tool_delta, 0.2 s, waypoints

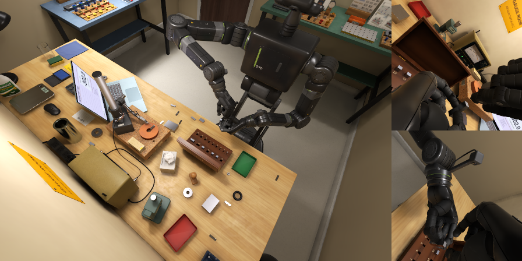R 166 716 551, -16 96 -22, 84 2 -54, 10, tips 15 29 124, 15 65 125, 7 43 74, -10 40 66, -21 39 59. L 157 770 555, -90 1 44, 42 -31 85, 0, tips 18 -35 106, 19 -55 108, 6 -45 63, -10 -43 56, -22 -42 50. Base. Camera 1712, 4 84 54, 100 -4 0

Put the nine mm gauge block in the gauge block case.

R501499510497505498501t500500500i500500500m500500500r500500500l500500500 L500500500500500500501t501494497i501507496m500501500r500500500l500500500 B500500500
